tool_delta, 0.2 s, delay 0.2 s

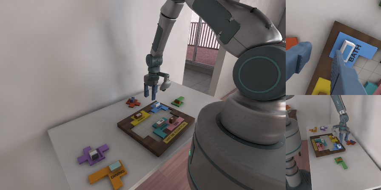R 63 468 820, 0 100 0, 79 0 -61, 40. Base. Camera 1331, 0 48 88, 100 0 0

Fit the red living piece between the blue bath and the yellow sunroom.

R482382502500500463500 B500500500
